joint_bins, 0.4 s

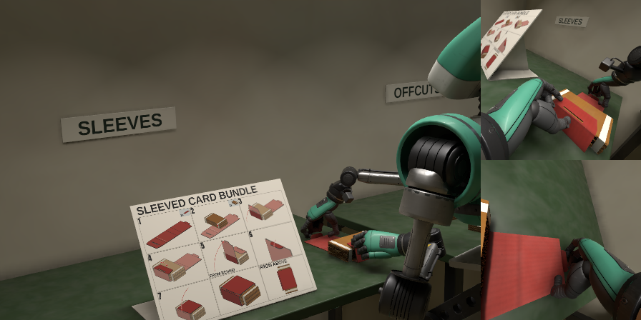R joints 59 18 -53 66 48 -61 -15, 631 -61 -1, 4 -17 -99, 68 73 -10, 25, tips 16 20 106, 16 75 107, 6 44 73, -10 41 65, -22 39 59. L joints 11 19 -66 113 -66 -83 139, 418 -2 45, 81 -34 -49, -51 -81 -28, 23, tips 15 -20 124, 16 -74 126, 6 -44 74, -10 -40 66, -21 -39 59. Torso joints 231. Base. Camera -623 1305 634, 75 -63 -20, -65 -76 -4

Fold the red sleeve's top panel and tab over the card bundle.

120 125 131 141 88 122 202 68 128 127 128 128 128 128 128 128 128 128 128 128 128 128 128 128 128 128 128 128 128 128 22 128 128 128 128 128 128 128 128 128 128 128 128 128 128 128 128 128 128 128
